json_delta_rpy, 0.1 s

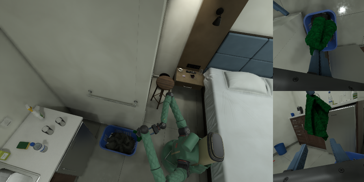R 573 -28 796, 78 62 1, 62 -78 0, 55. L 684 57 939, 24 -10 -97, 42 91 0, 2. Camera 647 526 2362, 11 -58 -81, -97 -24 4

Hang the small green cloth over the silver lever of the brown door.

{"right": {"position": {"x": 16.3, "y": 4.9, "z": -9.7}, "rotation": {"roll": 0.1, "pitch": 0.1, "yaw": 1.6}}, "left": {"position": {"x": 0.3, "y": -0.3, "z": -0.3}, "grip": 0.00}}
